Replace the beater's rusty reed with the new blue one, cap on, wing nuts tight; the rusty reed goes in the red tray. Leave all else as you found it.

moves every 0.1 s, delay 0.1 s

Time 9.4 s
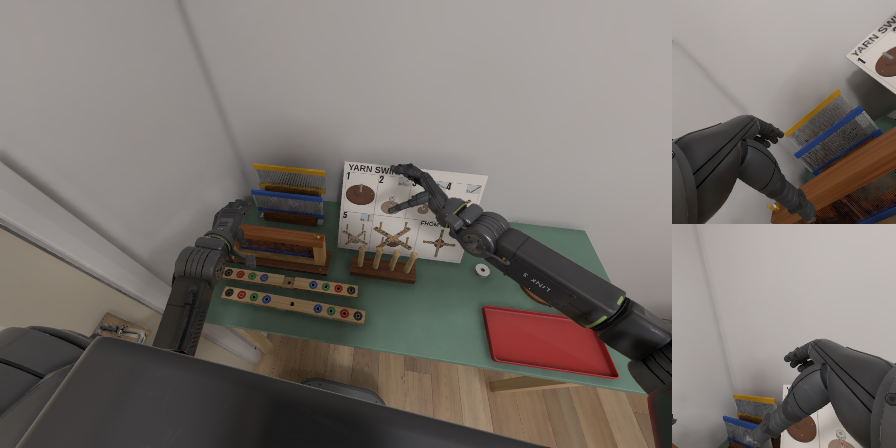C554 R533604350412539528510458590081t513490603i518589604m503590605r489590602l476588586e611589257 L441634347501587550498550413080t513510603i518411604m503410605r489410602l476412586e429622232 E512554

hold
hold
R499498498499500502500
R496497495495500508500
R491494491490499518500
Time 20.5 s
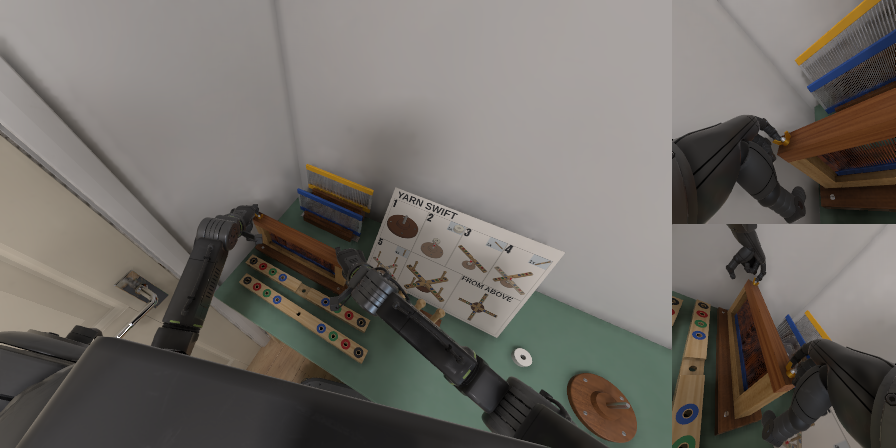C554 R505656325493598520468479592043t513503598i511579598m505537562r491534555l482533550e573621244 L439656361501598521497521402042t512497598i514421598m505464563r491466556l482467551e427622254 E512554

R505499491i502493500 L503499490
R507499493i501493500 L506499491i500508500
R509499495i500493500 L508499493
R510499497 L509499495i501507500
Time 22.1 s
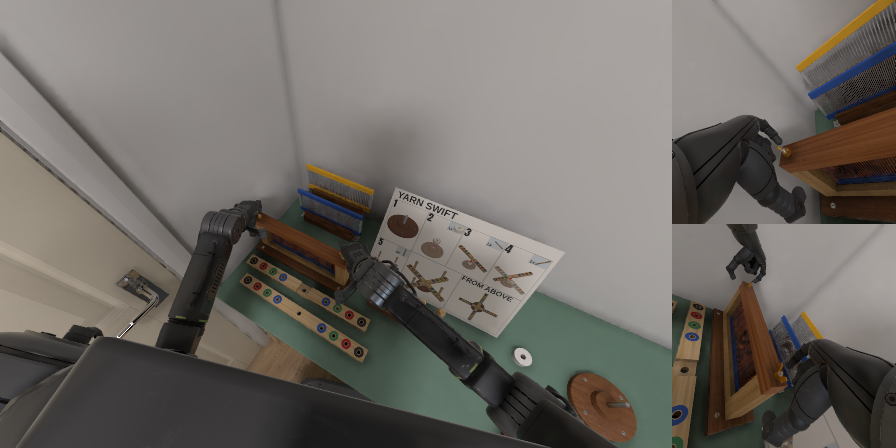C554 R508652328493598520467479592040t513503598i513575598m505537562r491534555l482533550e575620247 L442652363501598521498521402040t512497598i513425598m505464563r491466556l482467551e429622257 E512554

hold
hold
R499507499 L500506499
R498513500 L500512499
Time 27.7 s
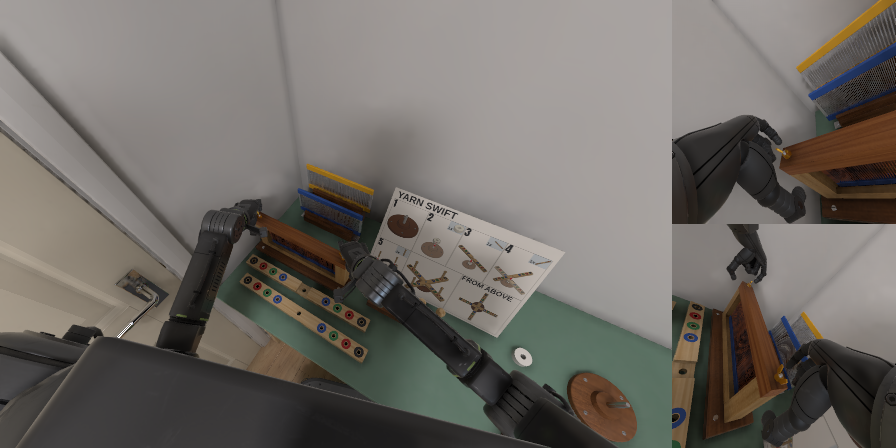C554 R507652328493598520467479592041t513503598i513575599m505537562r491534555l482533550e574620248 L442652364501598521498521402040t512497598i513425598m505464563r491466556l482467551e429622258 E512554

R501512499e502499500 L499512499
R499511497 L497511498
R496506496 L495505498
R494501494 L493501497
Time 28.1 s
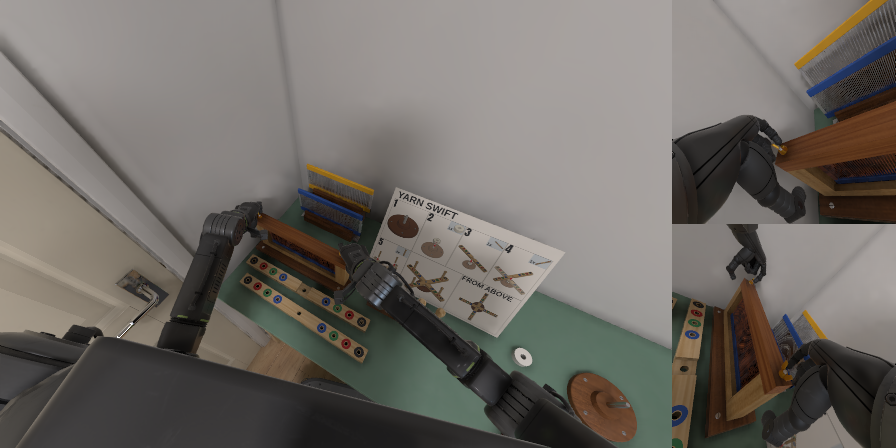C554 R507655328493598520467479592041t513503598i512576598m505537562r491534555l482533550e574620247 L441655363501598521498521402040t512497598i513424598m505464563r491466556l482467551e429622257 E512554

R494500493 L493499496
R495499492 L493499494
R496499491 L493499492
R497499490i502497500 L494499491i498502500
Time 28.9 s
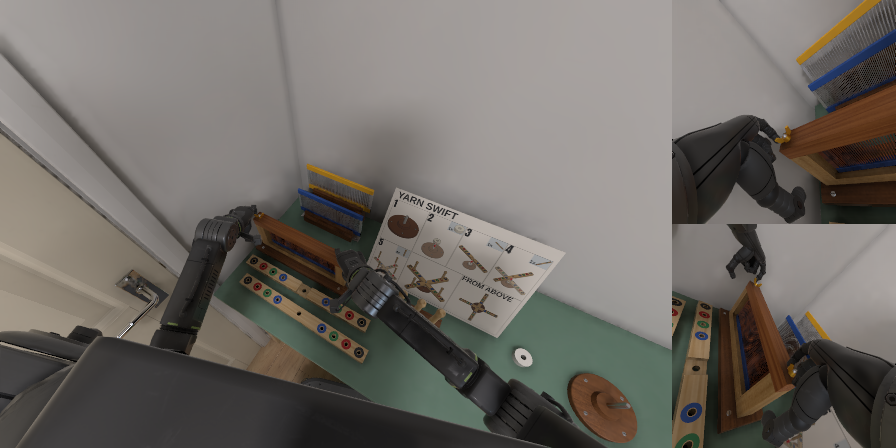C554 R506655324493598520467479592042t513503598i513579598m505537562r491534555l482533550e574621244 L438656360501598521497521402042t512497598i512421598m505464563r491466556l482467551e427622254 E512554

R509500495i500494500 L507499492i500506500
R510500497 L509499494i501506500
R510500499i499495500 L510499496
R509500501 L510499498i502503500
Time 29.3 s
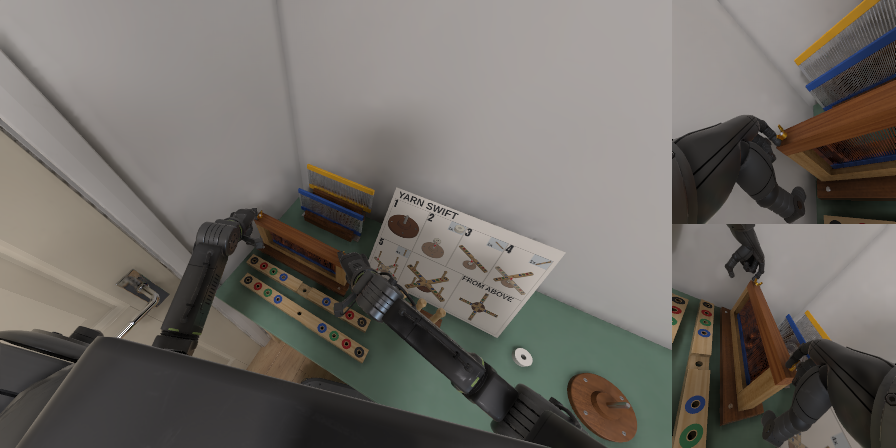C554 R508655322493598520467479592040t513503598i514575598m505537562r491534555l482533550e577621243 L440656358501598521498521402039t512497598i511427598m505464563r491466556l482467551e428623252 E512554

R508498502 L509498499i502501500
R506493502i498499500 L506492499
R503487501500500500500i498500500 L503486500
R498486503i498502500 L500485504i502499501
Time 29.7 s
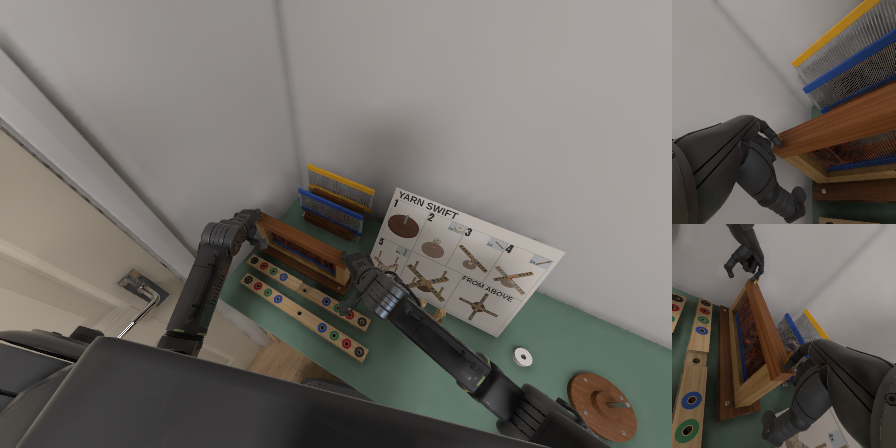C554 R510655323493598520467479592039t513503598i514571598m505537562r491534555l482533550e578620243 L442655358501598521498521402039t512497598i512428598m505464563r491466556l482467551e430623252 E512554

R494489508i498504500 L498489510i502497501
R493496512i499504500 L498495515500500501500i501496501
R495501514i500502500 L500501516i500495500
R497508510i501501500 L501508511
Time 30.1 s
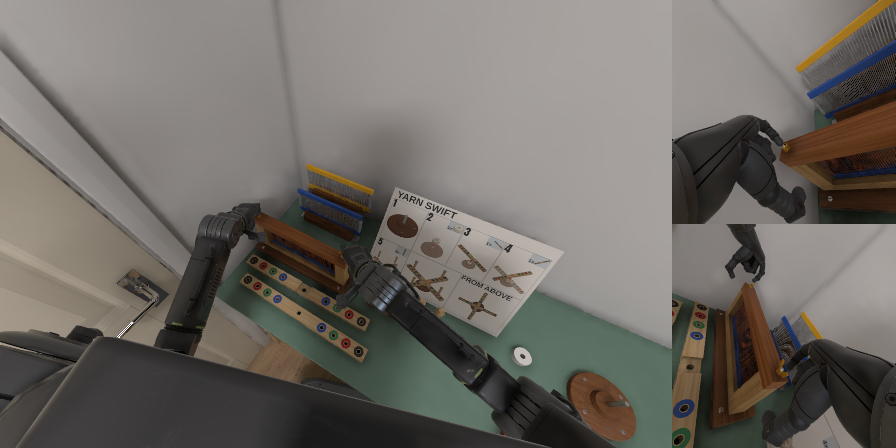C554 R508651326493598520467479592040t513503598i512574598m505537562r491534555l482533550e576620247 L441652361501598521498521402039t512497598i514426599m505464563r491466556l482467551e428623256 E512554

R499512504 L501512504
R498511498 L498510499i499500500
R496505496 L496504497
R494501495 L493501496
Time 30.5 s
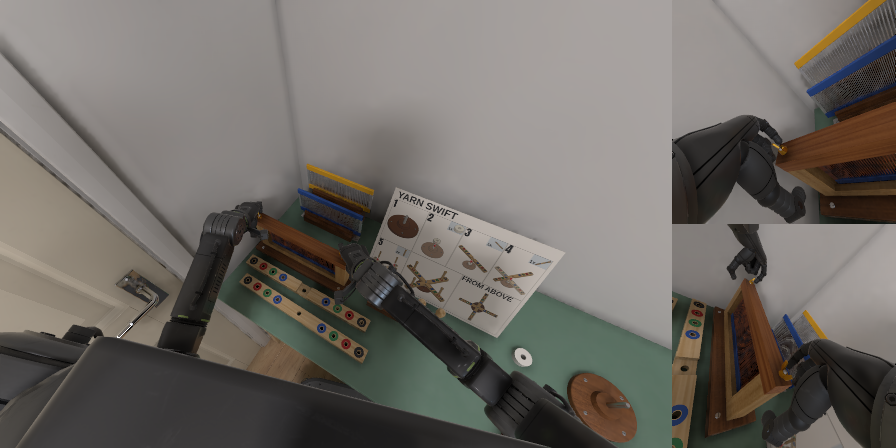C554 R507655328493598520467479592041t513503598i512576598m505537562r491534555l482533550e574620247 L441655363500598521498521402041t512497598i513424599m505464563r491466556l482467551e429622257 E512554

R494500493 L493500496
R494500491 L492500495
R495499490 L493499493i498502500
R497499490i502497500 L494499491i498503499
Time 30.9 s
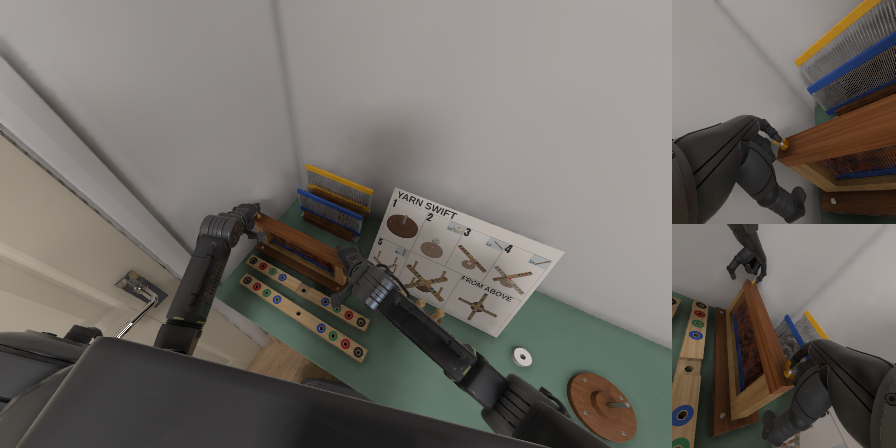C554 R505655326493598520467479592042t513503598i512578598m505537562r491534555l482533550e572621246 L439655362500598521497521402042t512497598i514422599m505464563r491466556l482467551e427622256 E512554

R500499490i502496500 L497499490i498504499
R503499490i502495500 L500499489i499505499
R505499491i501495500 L502499490i500506500
R507500492i500494500 L505499490
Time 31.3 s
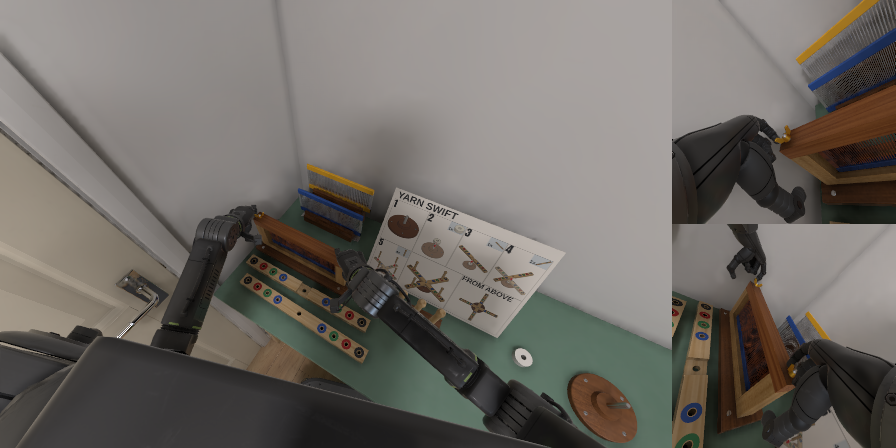C554 R506655323493598520467479592042t513503598i513578598m505537562r491534555l482533550e574621243 L439656359500598521498521402042t512497598i511422598m505464563r491466556l482467551e427622253 E512554

R509500494 L507498492
R510500497 L509499494i501505500
R510499499i499495500 L509499496i502504500
R509499501 L509499498i502502500
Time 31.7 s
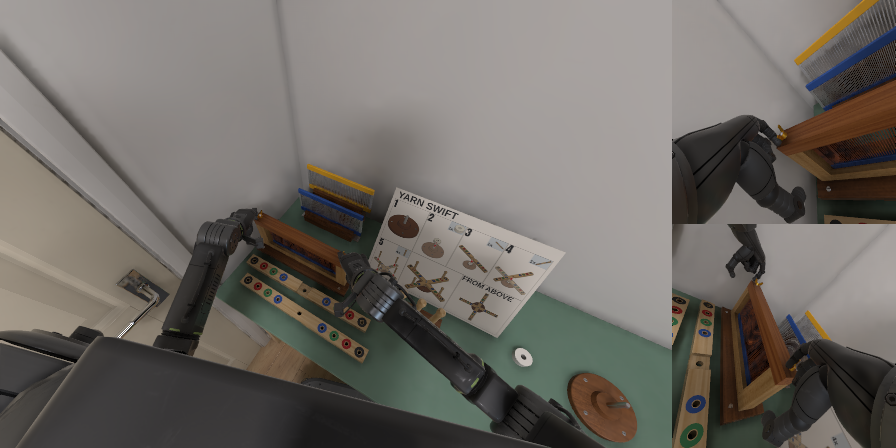C554 R508655322493598520467479592040t513503598i514574598m505537562r491534555l482533550e577621242 L440655358500598521498521402039t512497598i511426598m505464563r491466556l482467551e429623252 E512554

R508498502i499498500 L509498499i502501501
R506493502i499500500 L507492499
R503487501i498501500 L503486500i502500501
R498486503e500498510 L500485505i502499500
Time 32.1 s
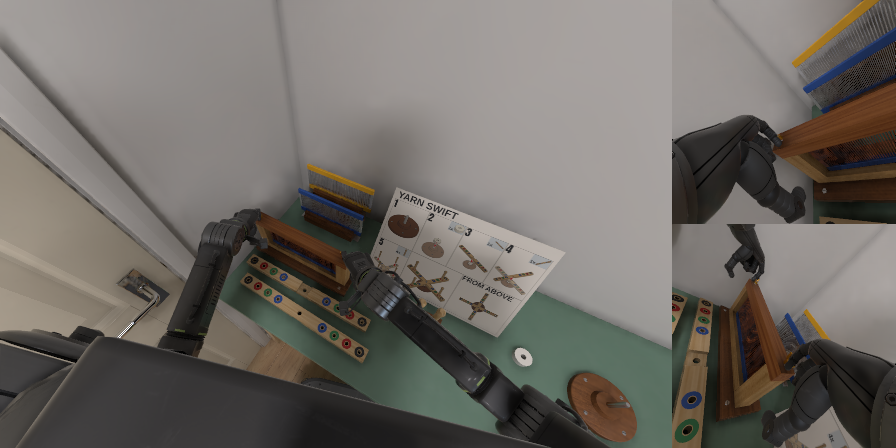C554 R510655323493598519467479592039t513503598i514571598m505537562r491534555l482533550e578621243 L442655358500598521498521402039t512497598i512427599m505464563r491466556l482467551e430623252 E512554

R494489508i498504500e495498513 L497489510i502497500
R493496512 L499495515i501496500
R495500514 L500500515
R497501510i501501500 L501501510i499498500
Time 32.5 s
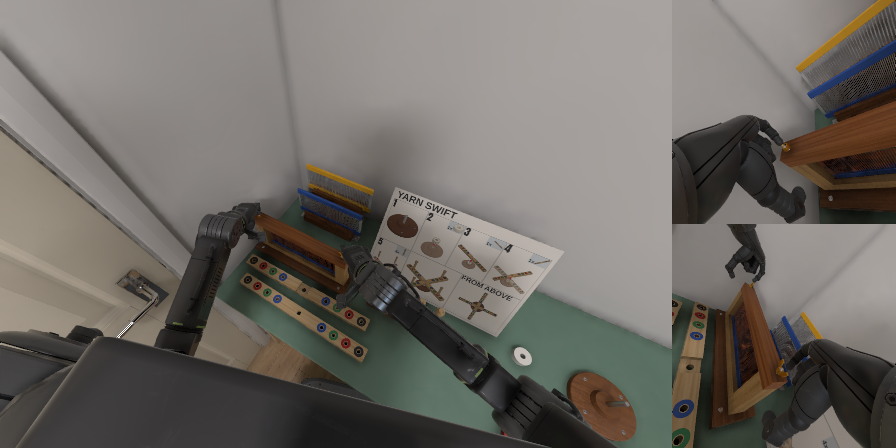C554 R508651326493598519467479592040t513503598i512575598m505537562r491534555l482533550e576620248 L442651361500598521498521402040t512497598i514425599m505464563r491466556l482467551e429622257 E512554

R499500504
hold
hold
L501499499
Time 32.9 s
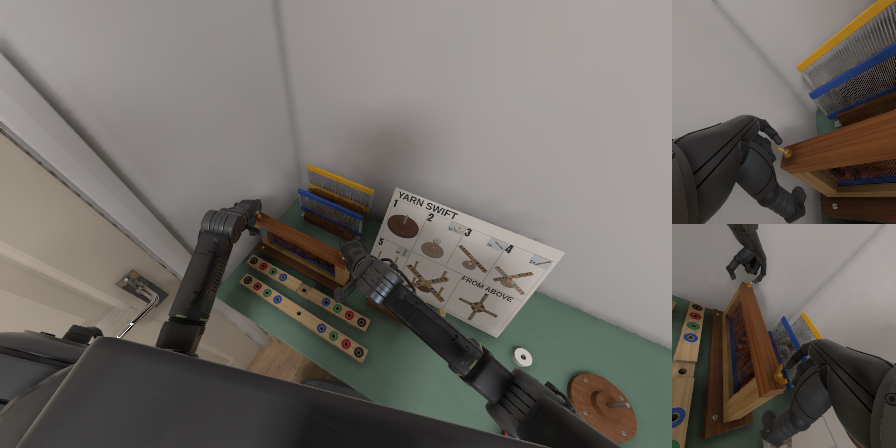C554 R508652328493598520467479592041t513503598i513575598m505537562r491534555l482533550e575620248 L442652363500598521498521402041t512497598i513424599m505464563r491466556l482467551e429622258 E512554

R501501499 L501501500
R500507499 L501506500
R500512498 L500512500
R497510497 L498511499
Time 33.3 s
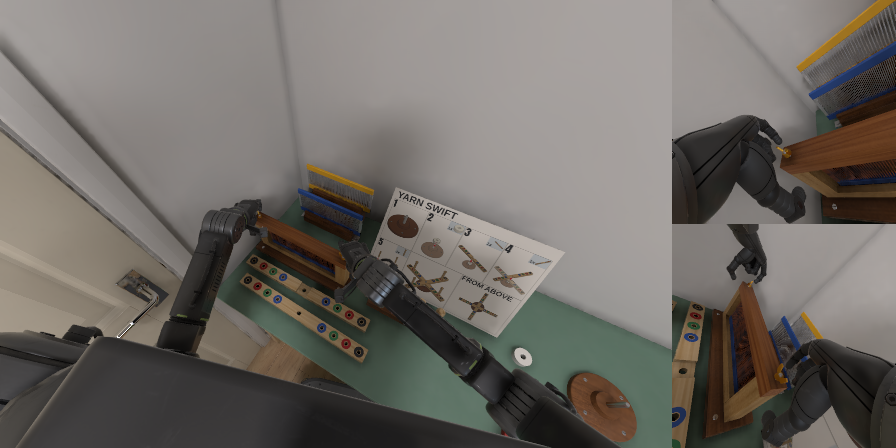C554 R508653328493598520467479592041t513503598i513575598m505537562r491534555l482533550e575620248 L442653363500598521498521402041t512497598i513424599m505464563r491466556l482467551e429622258 E512554

R496505496 L495505499
R494501495 L493501497
R494500493 L492499496
R494500492i501498500 L493499494
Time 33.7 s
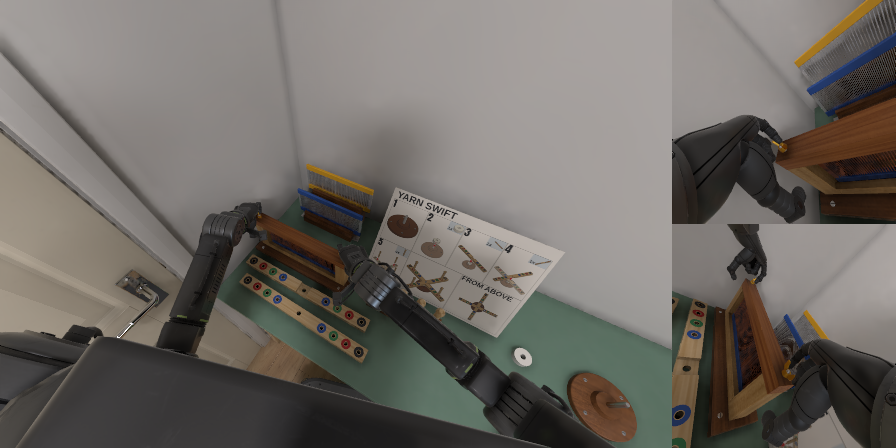C554 R506655328493598520467479592041t513503598i512577598m505537562r491534555l482533550e573620247 L440655363500598521498521402041t512497598i514424599m505464563r491466556l482467551e428622257 E512554

R496499490 L494499493i498502500
R498499490i502496500 L495499491i498503499
R500499489 L497499490
R502499490i502495500 L499499490i498505499
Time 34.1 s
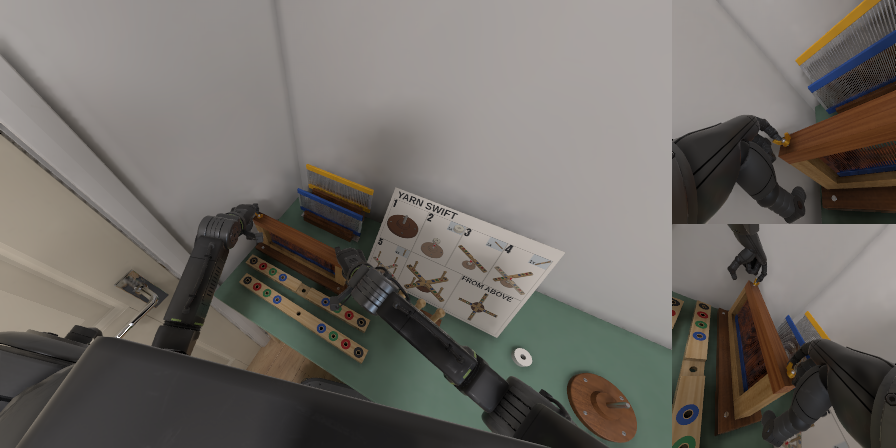C554 R505655325493598520467479592042t513503598i512578598m505537562r491534555l482533550e573621245 L439655361500598521497521402042t512497598i513422599m505464563r491466556l482467551e427622255 E512554

R505499491i501494500 L502499490
R507499493 L505499490
R509500495 L507499492i500505500
R510500497i499496500 L508498494i501506501
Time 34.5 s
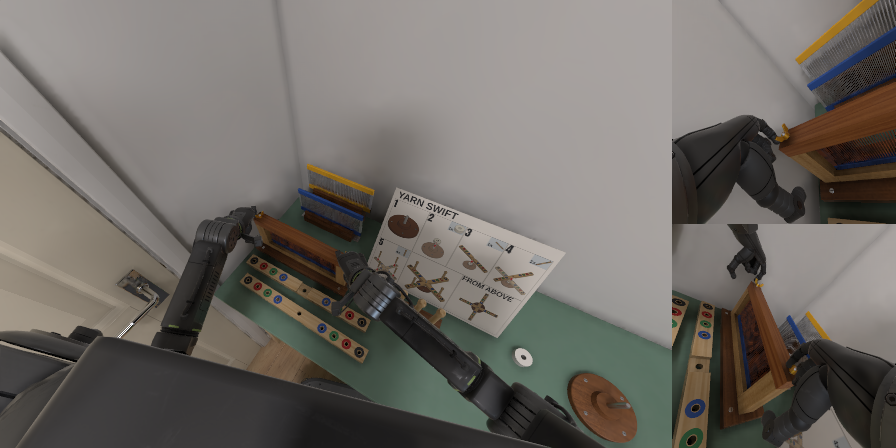C554 R506655323493598520467479592041t513503598i514576598m505537562r491534555l482533550e575621243 L439655359500598521498521402041t512497598i511422598m505464563r491466556l482467551e427622253 E512554

R510499499 L509499496
R509499501 L510499497i502505501
R508498502i498498500 L510498499i502503500
R506493501i498499500 L507492499
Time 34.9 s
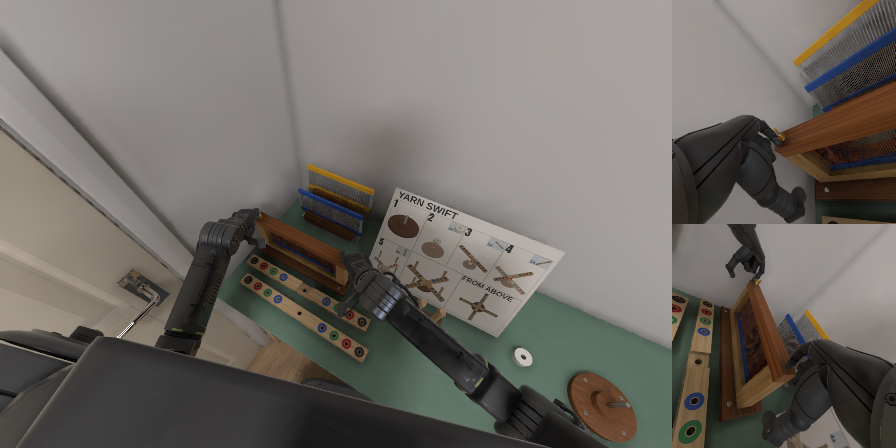C554 R509655323493598520467479592039t513503598i514573598m505537562r491534555l482533550e578621243 L442655358500598521498521402039t512497598i511426598m505464563r491466556l482467551e430623252 E512554

R503487500i498500500 L504486500i502501500
R498486503i498502500 L500485505i502499500
R494489508i498503500 L498490510i502498500
R492496513i500503500 L498496514i500497500
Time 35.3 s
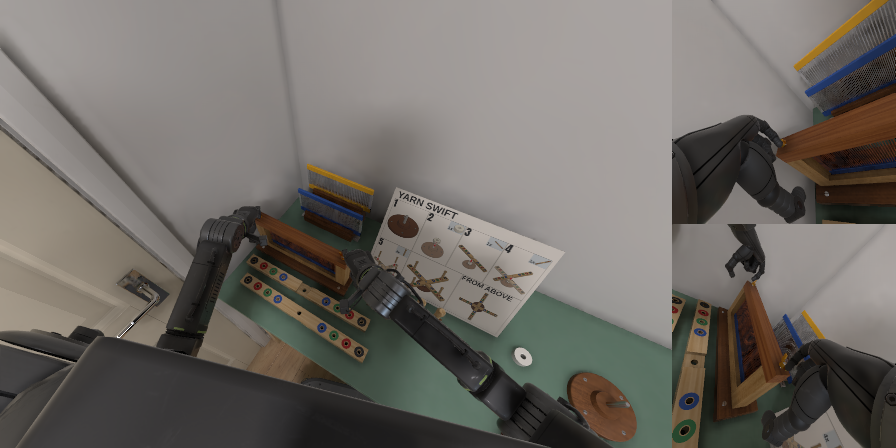C554 R509652324493598520467479592039t513503598i512573598m505537562r491534555l482533550e577620245 L442652359500598521498521402039t512497598i513428598m505464563r491466556l482467551e428623255 E512554

R494501514 L500502514i499497500
R497508510 L501508510
R499513504 L501512504
R498511499 L498510500
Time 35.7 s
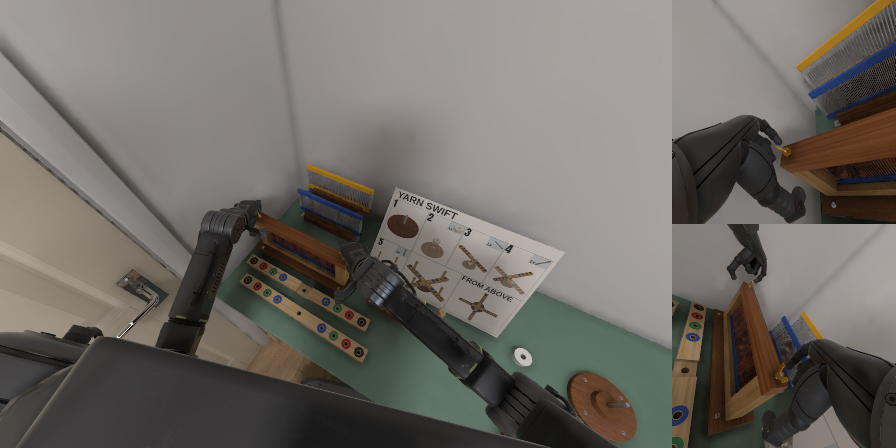C554 R508652328493598519467480592040t513503598i512575598m505537562r491534555l482533550e575620247 L442653363500598521498521402040t512497598i513425598m505464563r491466556l482467551e429622258 E512554

R496505496 L495505498
R494501494 L493501497
R494500493e499500500 L493499496
R494500491i502499500 L493499494
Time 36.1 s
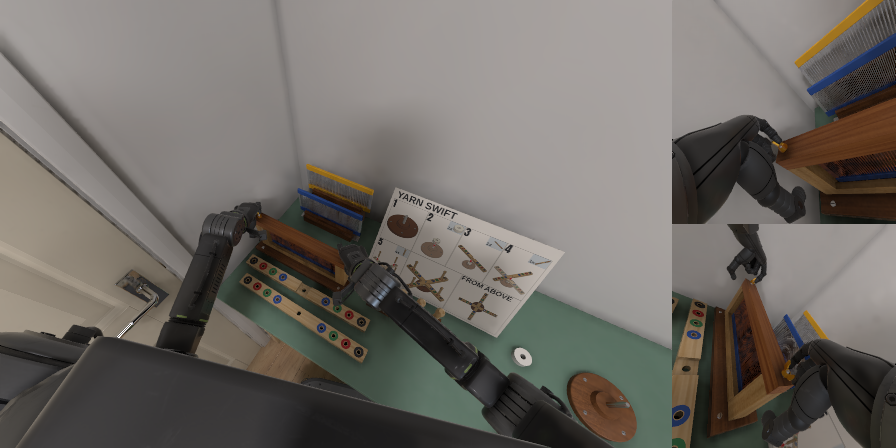C554 R506655328493598520467479592041t513503598i511577598m505537562r491534555l482533550e573621247 L440655363500598521498521402041t512497598i513424598m505464563r491466556l482467551e428622258 E512554

R496499490i502498500 L493499492
R498499489i502497500 L495499491
R500499489i502496501 L497499490
R502499490i502495501 L500499490i498504501
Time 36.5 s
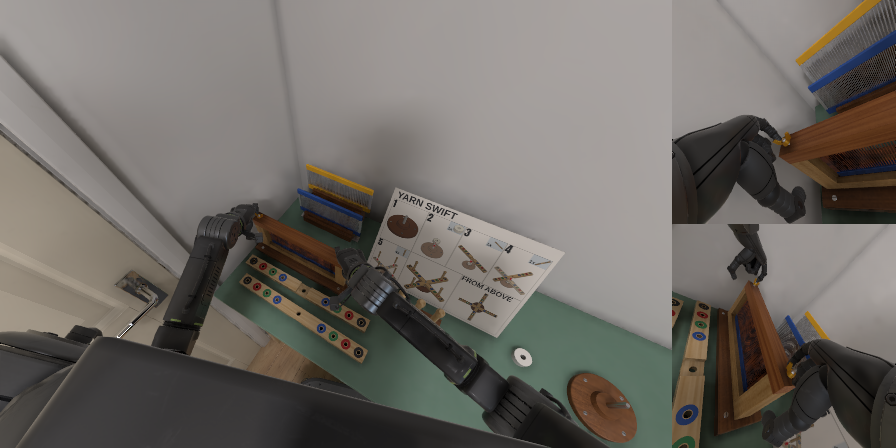C554 R505655325493598520467479592042t513503598i512579598m505537562r491534555l482533550e573621245 L439655361500598521497521402042t512497598i514421598m505464563r491466556l482467551e427622255 E512554

R505499491i501494500 L502499490i498506501
R507500493i501494500 L504499491i499507500
R509500495i500494500 L506499492i500507500
R509499497 L508499493i501506500
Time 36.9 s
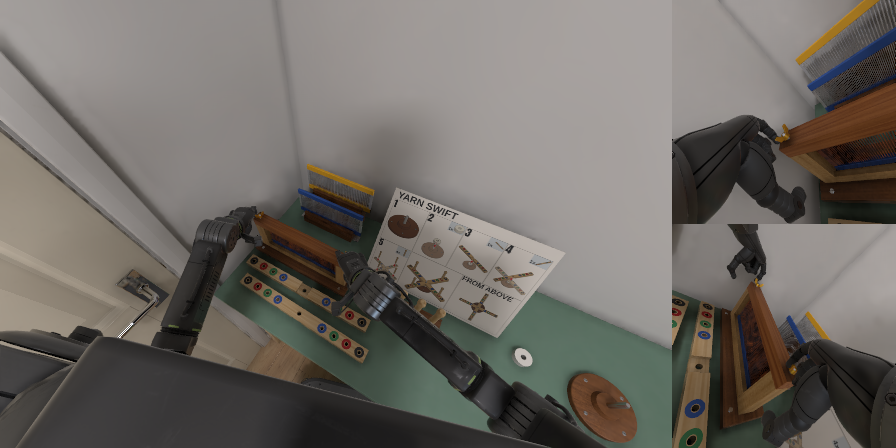C554 R506655323493598520467479592041t513503598i514577598m505537562r491534555l482533550e575621243 L439655359500598521498521402042t512497598i511422599m505464563r491466556l482467551e427622253 E512554

R510499498 L510499495i501506500
R509499501i499497500 L511499497i502505500
R509499502i498498499 L510498499
R506493502i498499499 L507492499i502502500
